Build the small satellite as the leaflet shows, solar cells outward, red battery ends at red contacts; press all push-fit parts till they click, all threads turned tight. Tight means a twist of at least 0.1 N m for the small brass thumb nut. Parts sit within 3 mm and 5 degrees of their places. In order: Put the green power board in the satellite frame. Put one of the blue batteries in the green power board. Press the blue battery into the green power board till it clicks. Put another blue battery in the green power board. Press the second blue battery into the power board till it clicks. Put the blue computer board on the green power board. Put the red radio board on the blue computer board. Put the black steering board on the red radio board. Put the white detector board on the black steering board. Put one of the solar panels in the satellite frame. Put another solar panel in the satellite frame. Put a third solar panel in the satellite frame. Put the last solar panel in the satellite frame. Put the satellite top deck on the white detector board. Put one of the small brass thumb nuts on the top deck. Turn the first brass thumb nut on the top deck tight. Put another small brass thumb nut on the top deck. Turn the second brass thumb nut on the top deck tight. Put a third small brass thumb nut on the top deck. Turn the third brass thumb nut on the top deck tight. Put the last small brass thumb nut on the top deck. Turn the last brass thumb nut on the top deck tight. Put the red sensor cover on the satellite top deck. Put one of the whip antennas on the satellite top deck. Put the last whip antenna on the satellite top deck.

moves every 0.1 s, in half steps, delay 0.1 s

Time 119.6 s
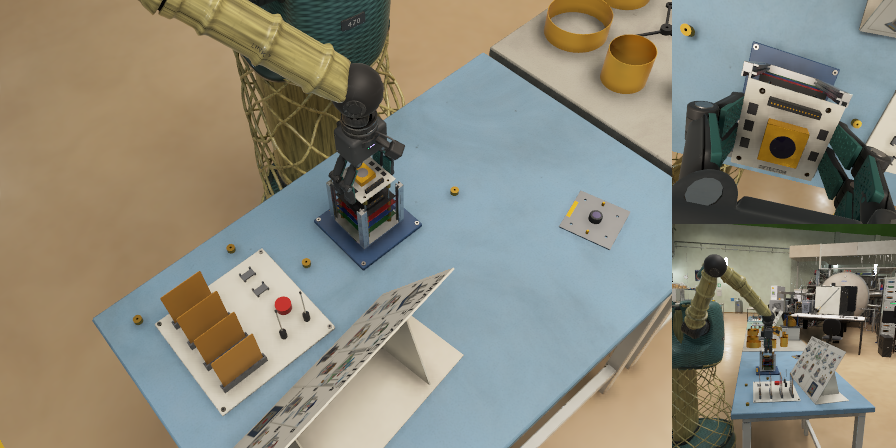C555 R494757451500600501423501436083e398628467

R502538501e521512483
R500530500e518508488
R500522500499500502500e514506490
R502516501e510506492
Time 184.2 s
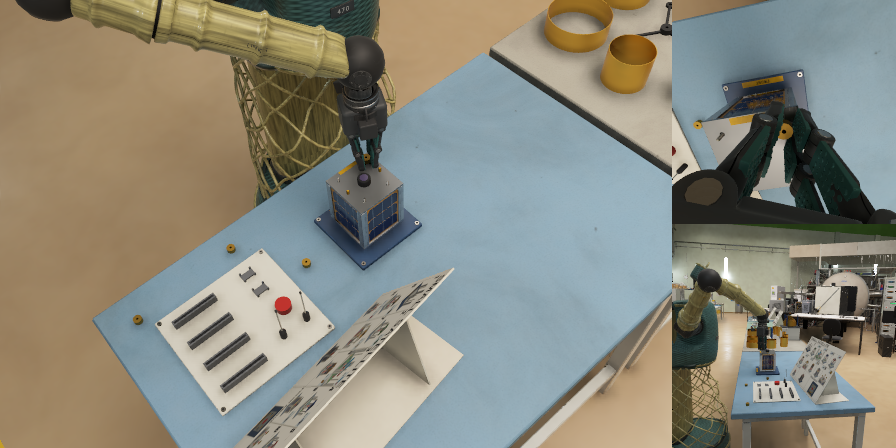C555 R495753463500600500599500512013e385647464

R501502503500612500500
R501502503501612498500
R499502504500612500500e532448534
R499502504502614501500
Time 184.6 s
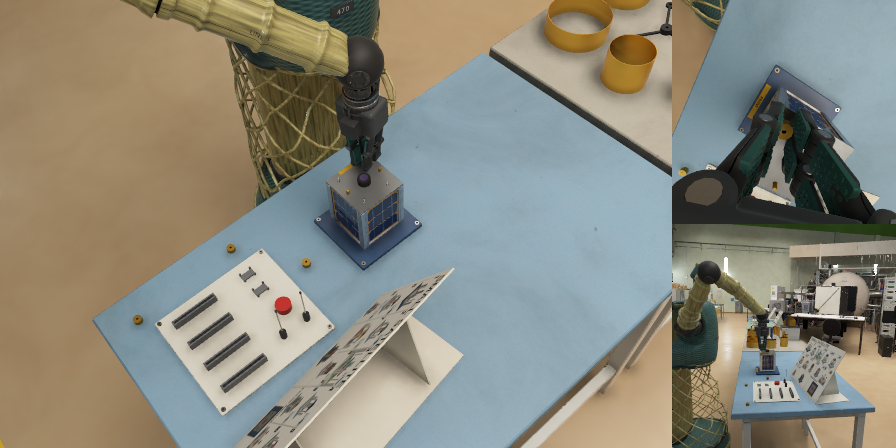C555 R495753463500600500569499427013e392634472

R501502503502616501500
R499502504502618501500e554440549
R499502504500620500500
R499502504500620500500e565440557
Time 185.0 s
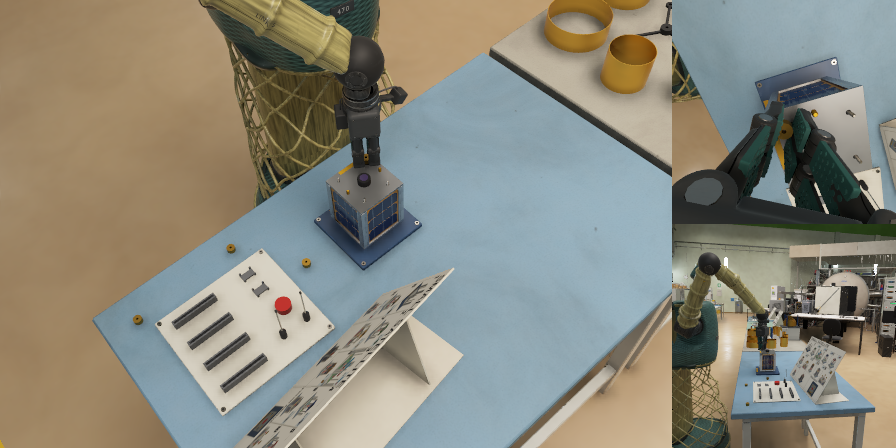C555 R495753463501600500499500400013e399624480

R499502504502618501500
R499502504502618501500
R501502506502618501500e584450569
R501502506502620501500
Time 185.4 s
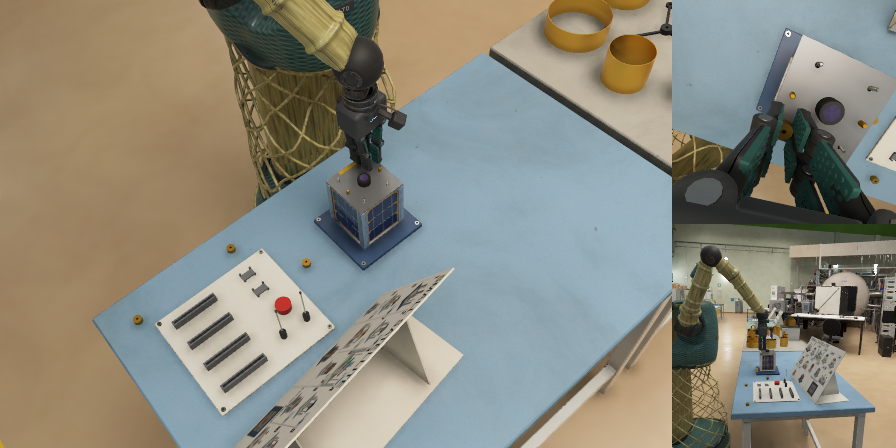C555 R495753463501600500422501437013e413611493

R499502504502620501500e589462568
R501502506502618501500
R501502506501618503500e590476566
R501502506501618503500
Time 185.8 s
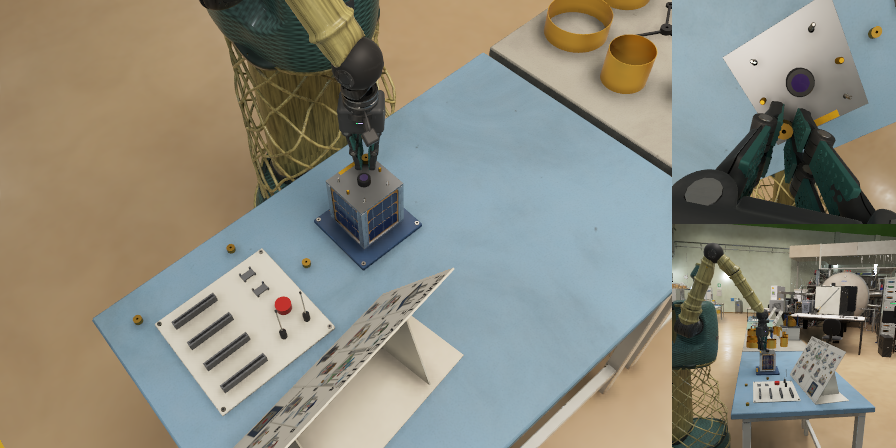C555 R495753463501600500402501520013e431603508

R501502506502620501500
R501502506502620501500
R501502506502618501500e589498561
R501502506502596501500
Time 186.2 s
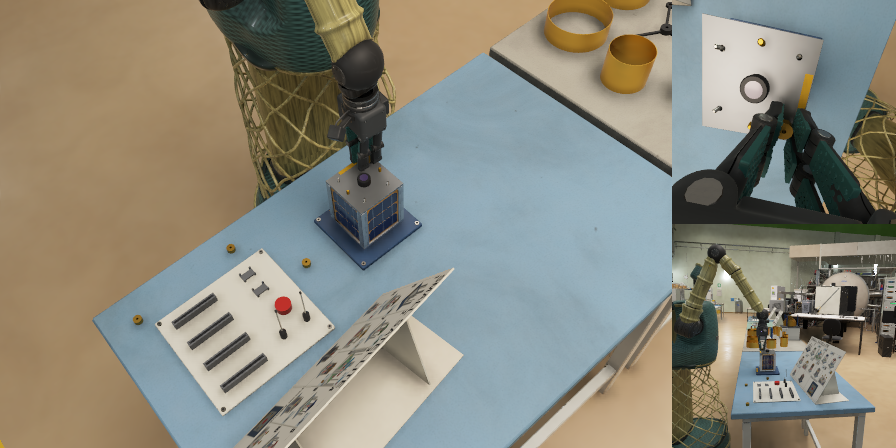C555 R495753463501600500454500589013e450600521

R501502506501550503500
hold
R499502504500502500500
hold
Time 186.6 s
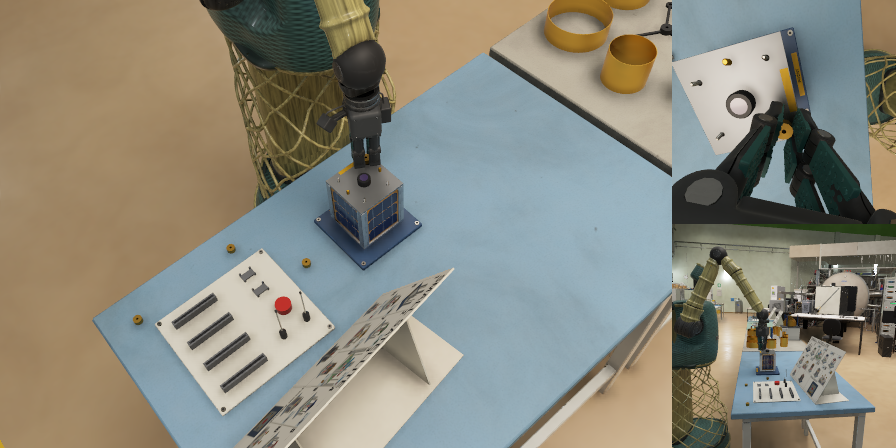C555 R495753463500600499485501599013e459600529

hold
R501494503502500501510
R499486502502492501508
R500486500500450500500e453492477
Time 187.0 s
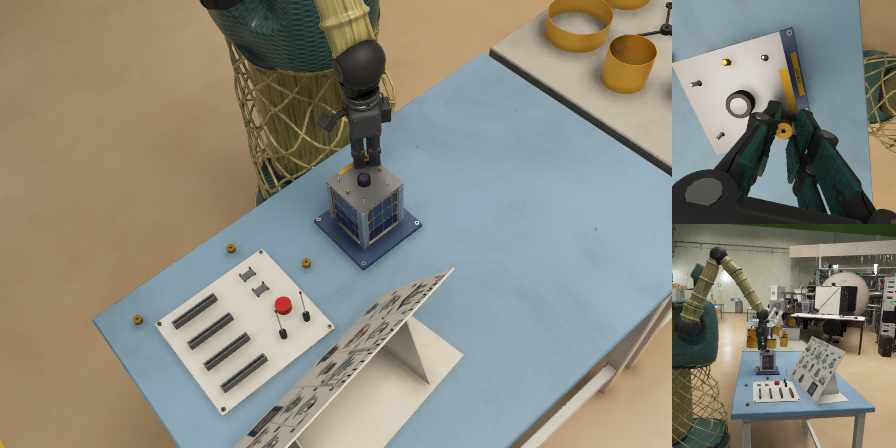C555 R495753463500600500485500599023e460600529

R500494500500406500500e421496449
R499502497500386500500
R500502500500382500500
R503498502500382500500
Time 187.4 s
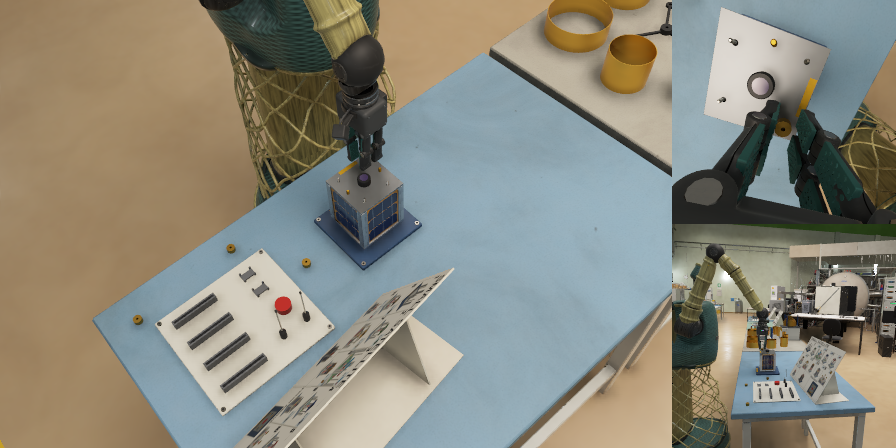C555 R495752463500600500426500567021e446600521

R501498503500384500500e409520431
R498500499500384500500
R498502499500384500500
R502500501500382500500e416540428
